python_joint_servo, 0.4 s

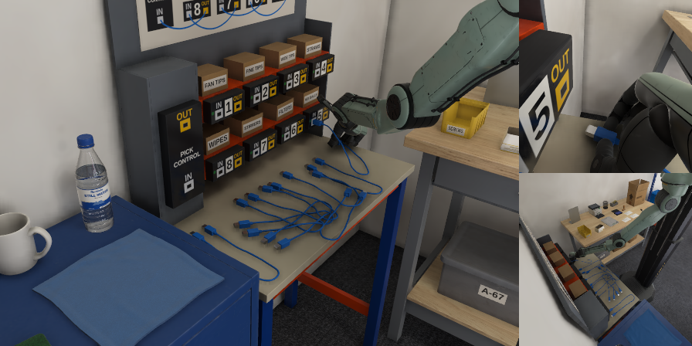R joints 28 36 38 -36 -42 94, 715 -408 2, 44 -2 -90, -5 -100 0, 2, tips 23 40 128, 24 71 130, 8 53 80, -14 49 72. Torso joints 735. Base. Camera -176 830 714, 63 -61 -48, -69 -72 2
arm.servo_j([0.493, 0.637, 0.669, -0.625, -0.727, 1.633])
arm.gripper.move(0.002)
arm.move_thumb(0.023, 0.040, 0.128)
arm.move_index(0.024, 0.071, 0.130)
arm.move_middle(0.008, 0.053, 0.080)
arm.move_ring(-0.014, 0.049, 0.072)
torso.move(0.735)
base.move(0.000, 0.000, 0.000)

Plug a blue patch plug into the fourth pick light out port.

arm.servo_j([0.525, 0.524, 1.044, -0.424, -0.901, 1.320])
arm.gripper.move(0.000)
arm.move_thumb(0.025, 0.057, 0.120)
arm.move_index(0.028, 0.053, 0.121)
arm.move_middle(0.008, 0.054, 0.076)
arm.move_ring(-0.014, 0.050, 0.068)
